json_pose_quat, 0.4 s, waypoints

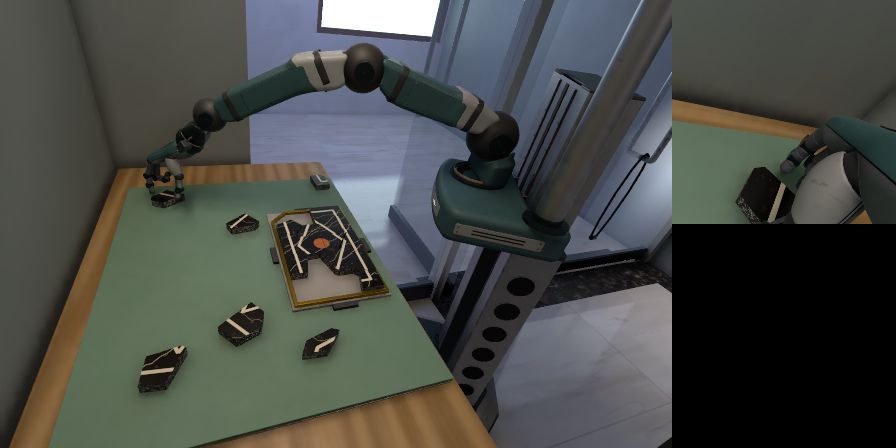R 811 200 42, 1 22 -98, 100 -5 0, 37, tips 15 11 124, 15 83 126, 7 43 74. Base. Camera 261 866 515, 13 -82 -56, -97 -23 11
{"arm": {"position": [0.811, 0.200, 0.042], "rotation": [0.076, -0.722, -0.684, -0.077], "gripper": 0.037, "thumb": [0.015, 0.011, 0.124], "index": [0.015, 0.083, 0.126], "middle": [0.007, 0.043, 0.074]}, "base": [0.000, 0.000, 0.000]}

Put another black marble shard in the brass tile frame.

{"arm": {"position": [0.811, 0.200, 0.034], "rotation": [0.077, -0.722, -0.684, -0.078], "gripper": 0.028, "thumb": [0.015, 0.016, 0.124], "index": [0.015, 0.075, 0.126]}}
